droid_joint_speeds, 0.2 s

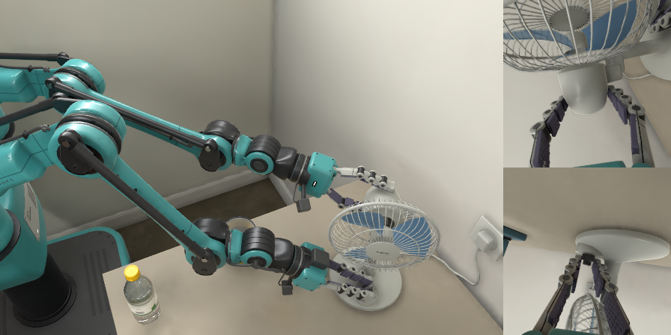R joints 26 67 149 -3 27 4, 769 -540 704, 79 -41 -46, 46 89 0, 23. L joints -37 82 106 5 13 87, 834 -442 860, 76 -61 -23, -20 12 -97, 76. Torso joints 16. Camera 377 -906 1590, 25 64 -73, 93 -37 -1

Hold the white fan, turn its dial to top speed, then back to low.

[-0.02, -0.01, 0.01, -0.08, 0.00, 0.07, 0.68, 0.00, -0.02, 0.02, 0.00, 0.00, 0.00, 0.42, 0.000]
